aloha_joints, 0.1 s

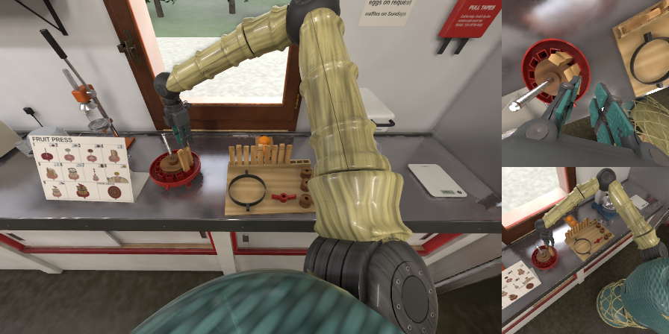R joints 126 35 38 94 120 63 -60, 803 -260 254, 1 -1 -100, -99 -15 0, 28. Torso joints 771. Base. Head -40 45. Camera 113 -51 752, 54 -45 -71, -64 -77 0
[2.207, 0.618, 0.672, 1.649, 2.090, 1.102, -1.053, 0.25, 0.771, 0.000, 0.000, 0.000, -0.698, 0.785]

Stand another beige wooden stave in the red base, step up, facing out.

[2.261, 0.685, 0.600, 1.682, 2.084, 1.095, -0.868, 0.25, 0.771, 0.000, 0.000, 0.000, -0.696, 0.785]
